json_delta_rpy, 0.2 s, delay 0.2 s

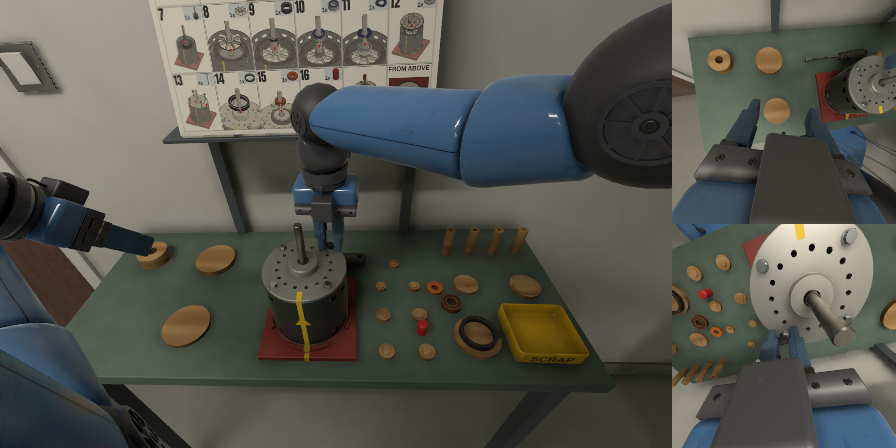R 511 148 943, 0 0 -100, 18 98 0, 18. L 454 445 1026, 53 -22 -82, -39 -92 0, 66. Base. Camera 105 140 1314, 77 -1 -64, -5 -100 -5

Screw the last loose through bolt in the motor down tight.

{"right": {"grip": 0.00}}
